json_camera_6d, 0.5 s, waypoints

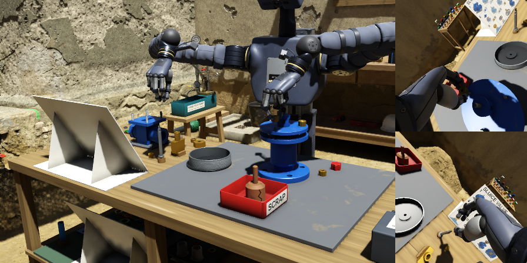R -118 -123 1501, 5 96 27, -40 26 -88, 22, tips 15 29 124, 24 65 125, 6 65 125, -10 40 66, -22 39 60. L 236 -49 1284, 5 96 27, 91 -15 39, 16, tips 15 -33 124, 24 -64 125, 6 -63 125, -10 -43 56, -22 -42 51. Camera 536, -5 -96 -27
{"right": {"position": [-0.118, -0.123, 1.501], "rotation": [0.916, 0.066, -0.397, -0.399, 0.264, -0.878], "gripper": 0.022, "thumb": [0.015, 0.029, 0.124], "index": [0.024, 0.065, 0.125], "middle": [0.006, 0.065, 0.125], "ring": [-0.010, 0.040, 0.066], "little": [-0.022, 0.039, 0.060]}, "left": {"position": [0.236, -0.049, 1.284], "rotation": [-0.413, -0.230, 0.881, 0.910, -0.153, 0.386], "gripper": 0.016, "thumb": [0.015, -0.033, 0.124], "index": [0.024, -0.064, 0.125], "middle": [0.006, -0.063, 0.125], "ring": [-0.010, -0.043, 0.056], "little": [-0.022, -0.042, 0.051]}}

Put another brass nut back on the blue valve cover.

{"right": {"position": [-0.118, -0.123, 1.501], "rotation": [0.916, 0.066, -0.397, -0.399, 0.264, -0.878], "gripper": 0.022, "thumb": [0.015, 0.028, 0.124], "index": [0.024, 0.065, 0.126], "middle": [0.006, 0.066, 0.125], "ring": [-0.010, 0.040, 0.065], "little": [-0.021, 0.039, 0.060]}, "left": {"position": [0.237, -0.026, 1.291], "rotation": [-0.413, -0.230, 0.881, 0.910, -0.153, 0.386], "gripper": 0.001, "thumb": [0.016, -0.047, 0.119], "index": [0.022, -0.056, 0.123], "middle": [0.006, -0.057, 0.122], "ring": [-0.010, -0.043, 0.056], "little": [-0.021, -0.041, 0.051]}}
